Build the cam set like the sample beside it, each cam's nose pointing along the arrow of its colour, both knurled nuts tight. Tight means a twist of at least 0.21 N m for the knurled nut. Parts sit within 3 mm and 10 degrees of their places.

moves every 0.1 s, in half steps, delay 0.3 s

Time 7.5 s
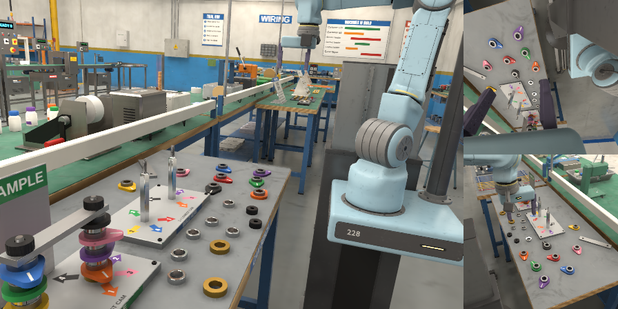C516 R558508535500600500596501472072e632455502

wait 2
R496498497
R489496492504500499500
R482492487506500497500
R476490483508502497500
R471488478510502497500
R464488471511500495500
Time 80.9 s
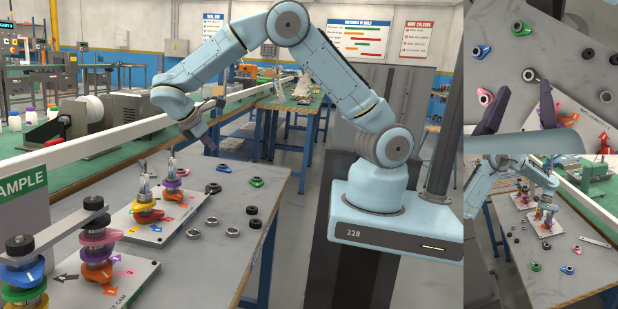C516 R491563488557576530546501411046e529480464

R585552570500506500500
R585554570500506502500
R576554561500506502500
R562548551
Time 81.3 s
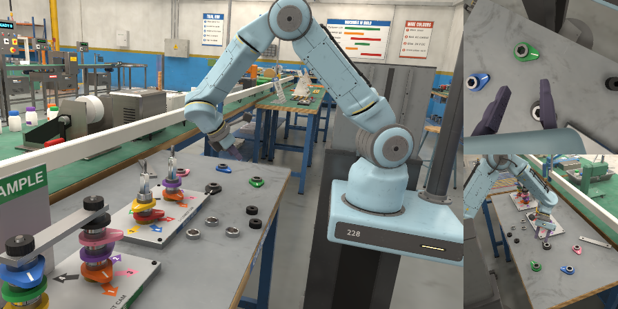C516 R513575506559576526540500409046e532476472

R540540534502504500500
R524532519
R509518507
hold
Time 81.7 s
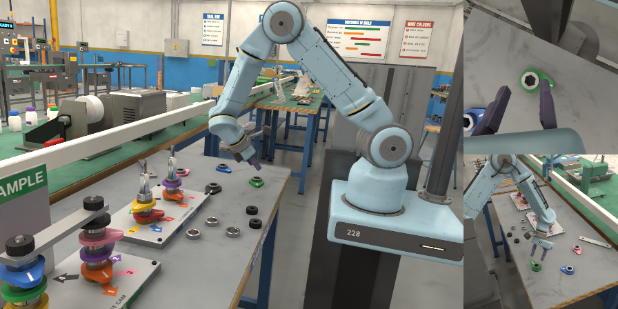C516 R528586519559577524537500407046e531477480

hold
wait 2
R498514500
R496528499
R496530499
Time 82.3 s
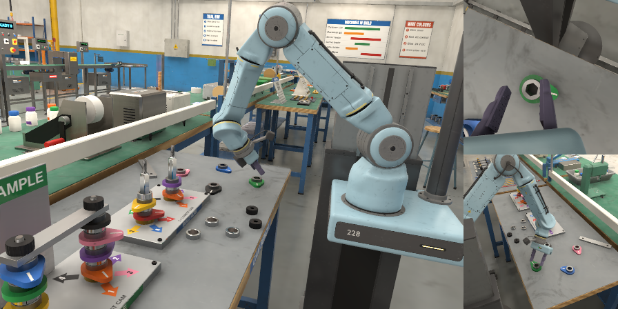C516 R530590520560577524536501407046e528480481

R500524500500500500478
R500516500
hold
hold
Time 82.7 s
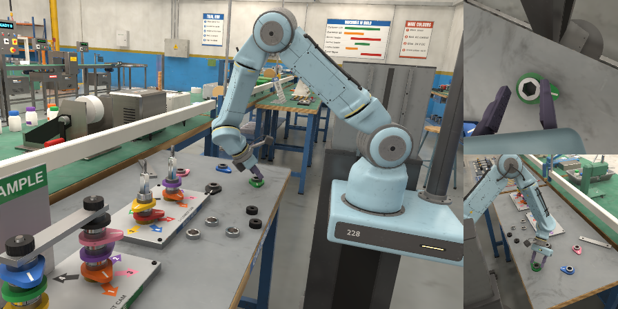C516 R530594520560577524536501407046e525483482

R495480491498506500500
R486456482498516500500
R467442463500534500500
R445438442502550500500
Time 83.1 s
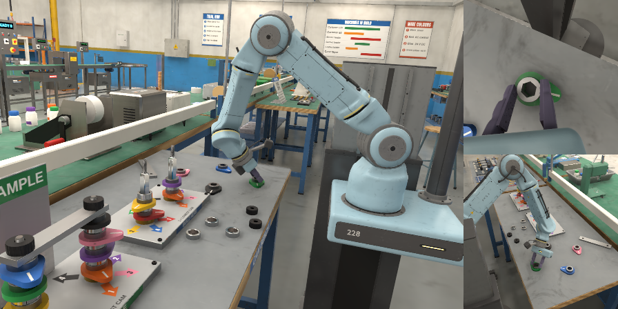C516 R530596520560577524536501407035e524485482

R429440426500560500500
R422444419500566500500
R419448416498568500500e498502502
R417450414498568500500
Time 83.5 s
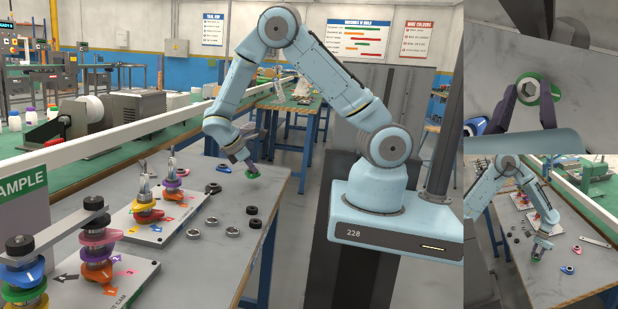C516 R525587514563577512518501402035e529480481

R415454416500570500500
R415458416500568500500
R414458418498570500500
R416458420498570500500
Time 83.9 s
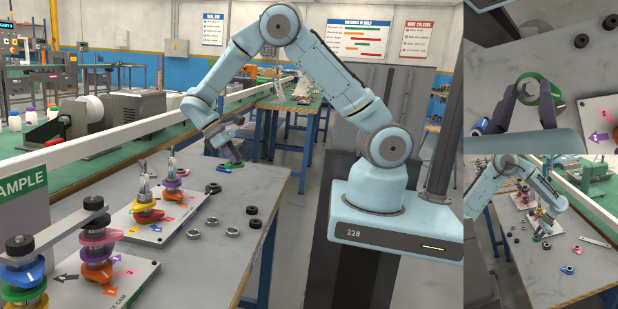C516 R506573494559577477463501407035e529479480

R414460420500570500500
R416462418500570500500
R416462418500570500500
R418464422500568500500
